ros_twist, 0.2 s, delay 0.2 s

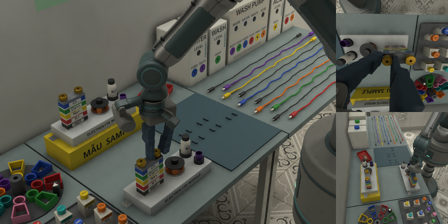R 529 220 145, 4 4 -100, 57 82 6, 24. Base. Camera 47 1115 943, 36 -75 -55, -91 -42 -2

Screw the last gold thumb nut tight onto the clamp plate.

twist: {linear: {x: 0.001, y: -0.005, z: 0.000}, angular: {x: -0.02, y: 0.01, z: 0.07}}
gripper: {position: 0.012}
cmd_vel: {linear: {x: 0.000, y: 0.000}, angular: {z: 0.00}}
